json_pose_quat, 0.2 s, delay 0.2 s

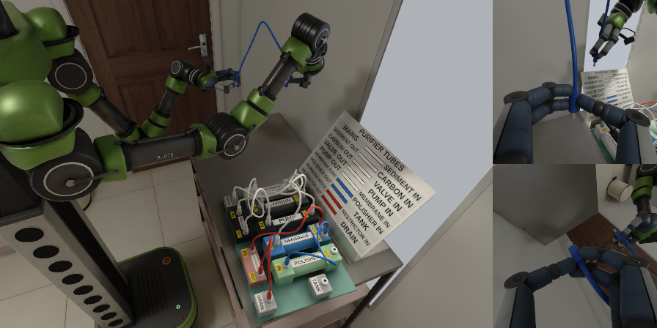R 730 4 1300, -16 62 -77, -88 27 40, 0, tips 0 -7 126, 12 14 132, -12 -2 126. L 610 126 1265, 89 -45 0, -45 -89 -4, 4, tips 0 10 125, 12 -10 130, -12 -12 131. Base. Camera 249 -732 1757, 29 65 -70, 91 -40 1
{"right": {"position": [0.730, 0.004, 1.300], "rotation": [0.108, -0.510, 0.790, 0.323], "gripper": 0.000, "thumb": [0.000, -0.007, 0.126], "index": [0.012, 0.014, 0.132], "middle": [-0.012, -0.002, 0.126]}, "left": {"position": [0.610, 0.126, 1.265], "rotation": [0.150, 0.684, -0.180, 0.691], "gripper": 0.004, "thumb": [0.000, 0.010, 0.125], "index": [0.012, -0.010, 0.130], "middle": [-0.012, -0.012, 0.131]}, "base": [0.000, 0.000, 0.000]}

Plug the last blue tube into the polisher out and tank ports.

{"right": {"position": [0.730, 0.000, 1.309], "rotation": [0.101, -0.515, 0.787, 0.325], "thumb": [0.000, 0.013, 0.109], "index": [0.012, -0.011, 0.116], "middle": [-0.012, -0.010, 0.119]}, "left": {"position": [0.610, 0.127, 1.265], "gripper": 0.000, "thumb": [0.000, -0.008, 0.112], "index": [0.012, 0.008, 0.118], "middle": [-0.012, 0.007, 0.119]}}
